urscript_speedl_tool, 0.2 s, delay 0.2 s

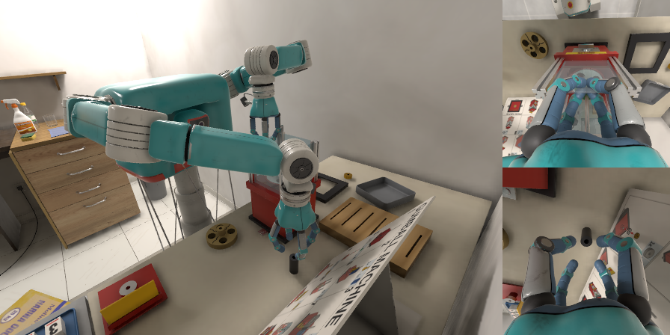R 69 398 386, -1 100 0, 19 0 -98, 43, tips 0 -29 123, 28 0 123, 0 28 123, -28 0 123. L 27 233 631, 1 100 -1, 9 1 100, 3, tips 0 9 122, 8 0 122, 0 -8 122, -8 0 123. Base. Camera 484, -3 45 89, 100 7 0

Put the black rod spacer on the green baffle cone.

speedl(in_tool([0.001, 0.001, 0.081, 0.00, 0.00, 0.00]), a=5) # right
rq_move(185) # right
set_thumb([0.000, 0.013, 0.000]) # right
set_index([-0.009, 0.000, 0.000]) # right
set_middle([0.000, -0.008, 0.000]) # right
set_ring([0.008, 0.000, 0.000]) # right
speedl(in_tool([0.000, 0.000, 0.000, 0.00, 0.00, 0.00]), a=5) # left
rq_move(216) # left
set_thumb([0.000, 0.038, 0.001]) # left
set_index([0.038, 0.000, 0.002]) # left
set_middle([0.000, -0.043, 0.002]) # left
set_ring([-0.047, 0.000, 0.002]) # left
set_base([0.000, 0.000, 0.00])
